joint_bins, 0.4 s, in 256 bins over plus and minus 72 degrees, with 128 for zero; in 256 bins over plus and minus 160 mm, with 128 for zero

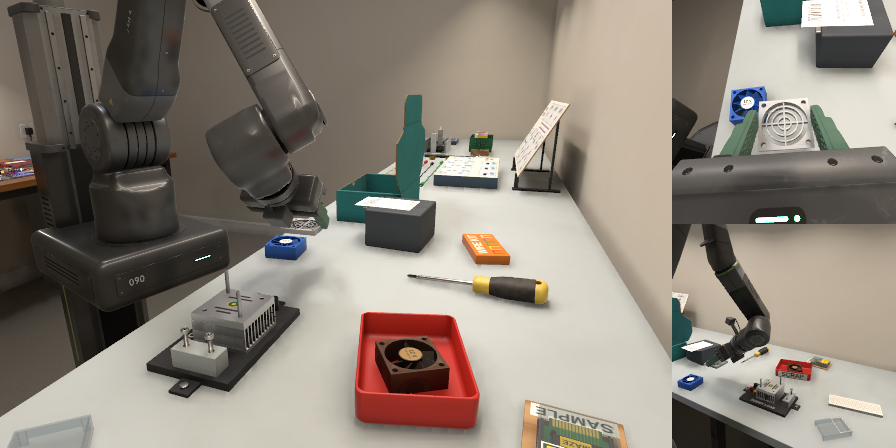R joints 1 41 101 50 72 37, 381 118 891, -29 74 -61, 93 36 -1, 59. Torso joints 438. Camera 853 -383 1089, -60 75 -29, 78 62 -1

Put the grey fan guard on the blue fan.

127 131 128 127 127 124 113 128
